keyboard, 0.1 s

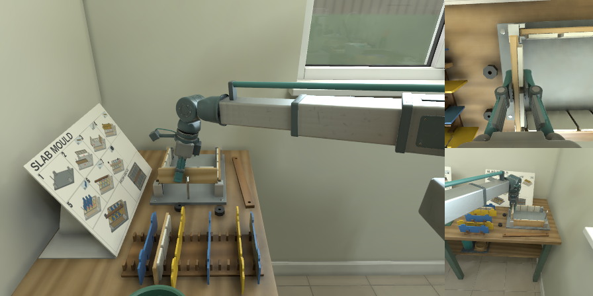R -133 483 762, -23 97 -1, -2 0 100, 12. Base. Camera 567, 0 45 89, 100 -1 0

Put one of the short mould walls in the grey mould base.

> f8 x3
